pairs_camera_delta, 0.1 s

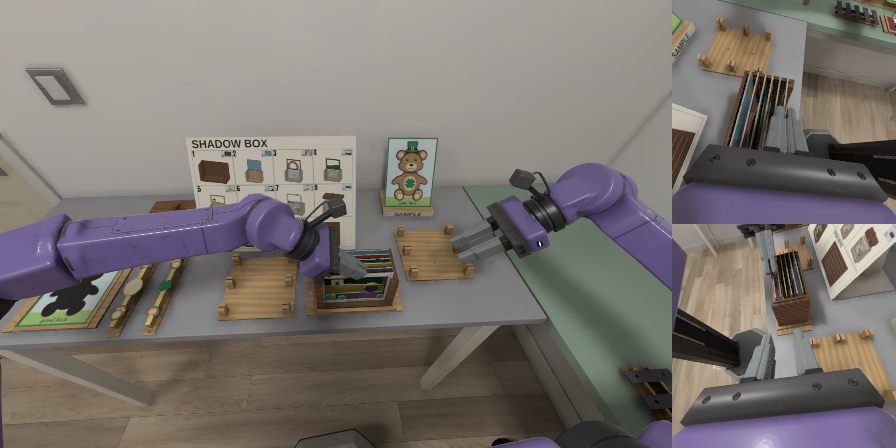R 242 48 491, -77 47 43, -5 -71 70, 28. L 42 91 503, 74 45 50, 5 70 -71, 3. Base. Camera 562, 0 -71 -71

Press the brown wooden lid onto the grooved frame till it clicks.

R: position x=+0 y=+0 z=+0 | L: position x=-11 y=-14 z=-13 rotation rx=+0.2 ry=-1.6 rz=-1.6 grip=+40 | base forward=+0 left=+0 turn_left=+0.0
